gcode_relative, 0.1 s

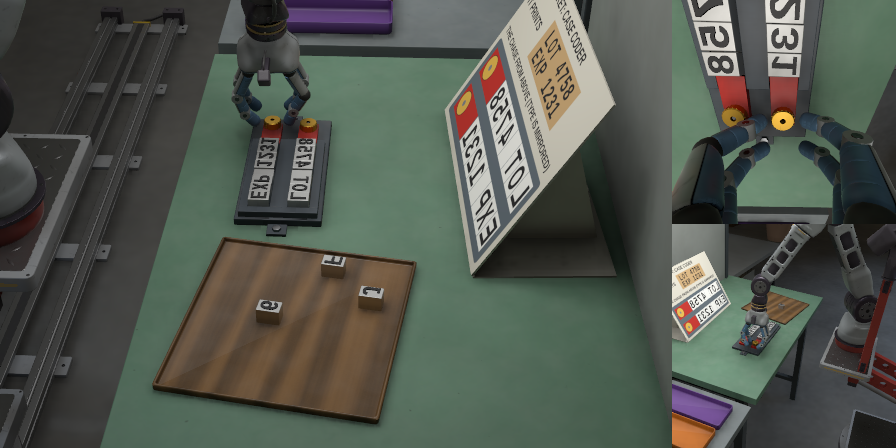R 681 253 44, 0 14 -99, -100 -5 -1, 35, tips 18 -26 146, 18 25 146, -18 25 147, -18 -25 147. Camera 857 -1201 927, -4 80 -60, 100 5 -1

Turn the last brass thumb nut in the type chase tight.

G91 G1 X0.9 Y0.5 Z-0.9 A0.0 B0.0 C-1.0 S24.3
M100 (thumb) 0.0 3.9 0.0
M100 (index) 0.0 -4.0 0.0
M100 (middle) 0.0 -3.0 0.0
M100 (ring) 0.0 3.0 0.0
